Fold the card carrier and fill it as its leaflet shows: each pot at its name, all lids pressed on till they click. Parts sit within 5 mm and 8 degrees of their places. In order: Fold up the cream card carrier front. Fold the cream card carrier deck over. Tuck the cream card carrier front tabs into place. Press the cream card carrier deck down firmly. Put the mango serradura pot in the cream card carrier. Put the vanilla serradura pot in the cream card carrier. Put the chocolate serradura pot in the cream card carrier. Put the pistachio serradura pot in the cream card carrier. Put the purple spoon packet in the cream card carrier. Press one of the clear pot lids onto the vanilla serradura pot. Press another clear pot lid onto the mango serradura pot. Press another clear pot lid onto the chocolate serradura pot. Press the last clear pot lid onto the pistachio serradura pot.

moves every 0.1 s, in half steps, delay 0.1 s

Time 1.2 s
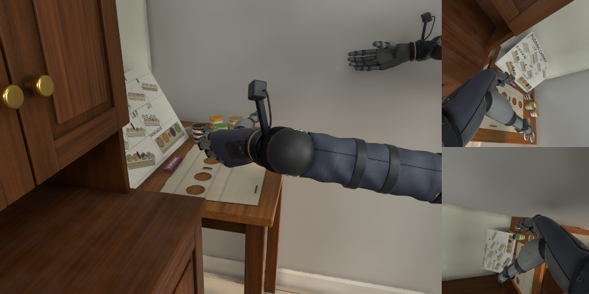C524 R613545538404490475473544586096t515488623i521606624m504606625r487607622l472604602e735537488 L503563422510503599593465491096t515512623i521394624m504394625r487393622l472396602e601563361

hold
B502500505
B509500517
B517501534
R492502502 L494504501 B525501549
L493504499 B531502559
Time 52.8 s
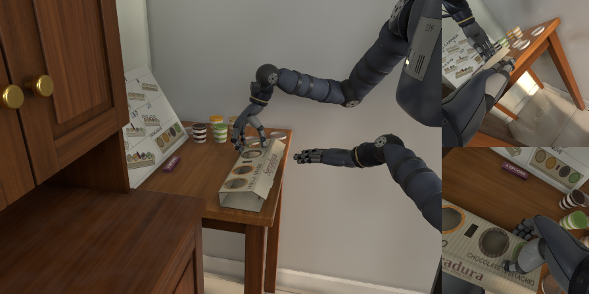C524 R523612505526591468411536529060t516509625i521583625m504585626r488588621l473581609e607580538 L577627482479594526571533437029t555396574i527356597m504349605r482355597l460377585e609599374

hold
Rt499499500i500503500m500501500l500507501 Lm500498497
Rl500508500
R501502502501500504500 L493498500m500501500
R504502499502500511500t499498500m500501500r500499500 L481494504m500501501
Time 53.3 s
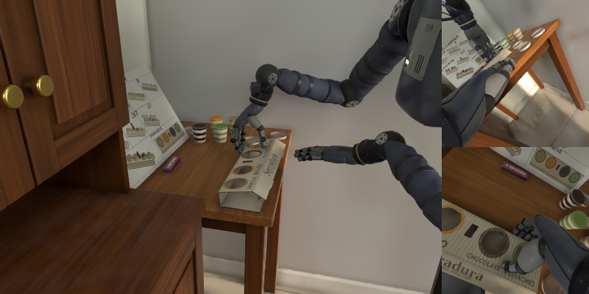C524 R523613505525591468411535529063t516508625i521586625m504586626r488588621l473587610e607580538 L576627482479594526570533437030t555396574i527356597m504346601r482355597l460377585e609599374

R506502498505500514500t498498500l499503499 L470494506
R506504498506500515500 L467500508
R506502498505500514500 L470506509
R504502499 L476512507
L482516505e480500502
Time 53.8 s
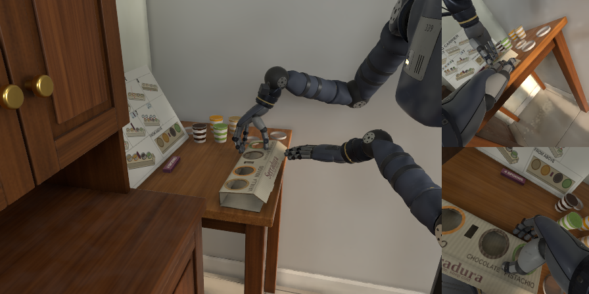C524 R524613504516595471408524530065t516506625i521586625m504586626r488587621l473587610e613580539 L569627485479594525571532437030t555396574i527356597m504347602r482355597l460377585e604599376

Rt498500499 L485518506e480500502
L483518504e487500502
Rt498501500 L483516504r500499499e491500504
L482512505e489500505
L480508506e487500506
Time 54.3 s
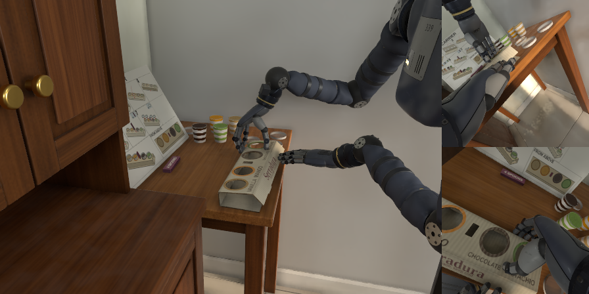C524 R524613504515595471408524530065t514507624i521586625m504587626r488587621l473588610e613580539 L564631486479594526570533437030t555396574i527356597m505346601r483354597l460377585e600599377

L478506508r500501501e487500506
L478502508r499501500
Rt501500500 L476502507r499500499
Ri499497500m500497499 L474502508
Rm500495499r500497501 L477502506r498499498
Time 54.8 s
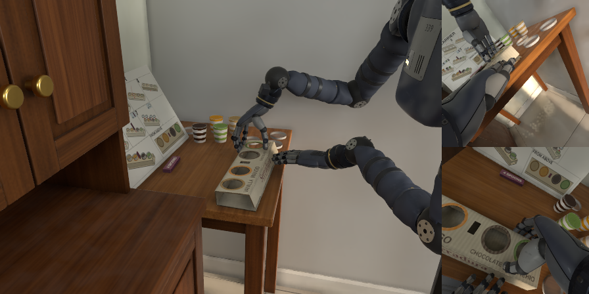C524 R523613505515595472408523530069t514507624i521590625m504591626r488590621l473588609e613580539 L560632488478594526570534437030t555396574i527356597m506348603r484357599l460377585e598599379

Ri499495500m500494499r500495501 L485500503m498499499r498500499
Ri500494501m500493500 Lm497498498
Ri500493501m500492500r500494500 Lr497499499
Ri500492501m500491500r500493500 Lm496497496
R508506494499500498500
R508506494501500502500i500492500m500491499r500493500 Lr497499499
